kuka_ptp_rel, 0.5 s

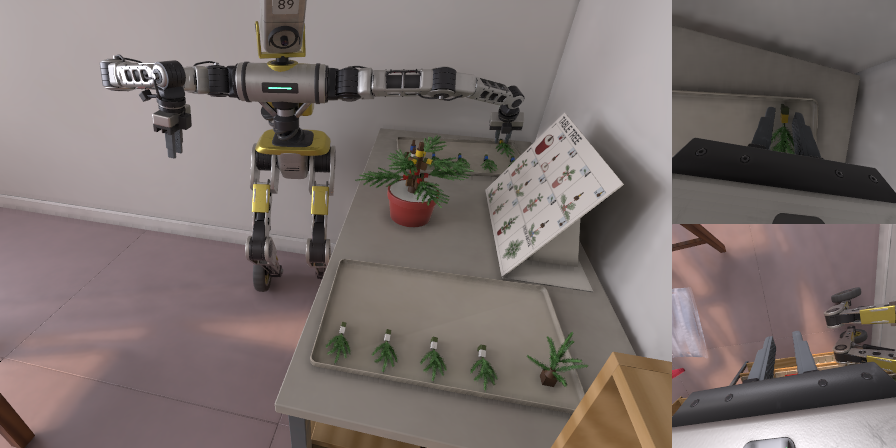R joints 107 54 -91 111 100 -107 -26, 396 -252 937, -2 -16 -99, -99 11 0, 25. L joints 120 76 93 41 -143 -57 -114, -84 818 815, -42 18 -89, 21 97 9, 25. Torso joints 287. Base. Camera 1374 242 1376, -83 -4 -56, -5 100 1

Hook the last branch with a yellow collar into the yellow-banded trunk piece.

L: PTP_REL {A1 -0.34, A2 0.81, A3 0.81, A4 -0.98, A5 -0.62, A6 0.09, A7 0.40}
L: GRIP(0.2)
